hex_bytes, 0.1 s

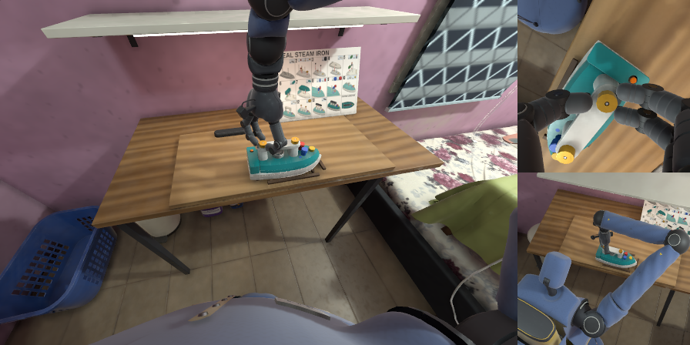R 14 346 422, 0 100 0, -65 0 76, 25, tips 0 -24 158, 15 23 160, -15 23 160. Base. Head 3 48. Camera 479, 0 75 67, 100 0 0

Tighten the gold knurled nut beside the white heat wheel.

80080080080080272DE2D80081E8038007E27FF8007E17FF800800800800800
